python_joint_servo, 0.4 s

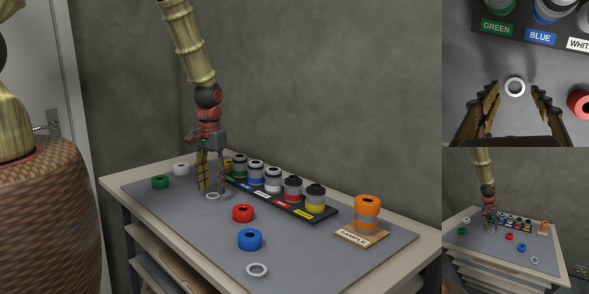R joints -7 34 39 83 -1 22 -5, 585 66 905, 1 0 -100, 20 -98 1, 60. Torso joints 412. Base. Camera -14 -751 1360, 58 75 -31, 78 -62 -3
arm.servo_j([-0.118, 0.599, 0.685, 1.457, -0.010, 0.389, -0.079])
arm.gripper.move(0.060)
torso.move(0.412)
base.move(0.000, 0.000, 0.000)

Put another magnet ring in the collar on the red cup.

arm.servo_j([-0.118, 0.617, 0.690, 1.446, -0.004, 0.378, -0.085])
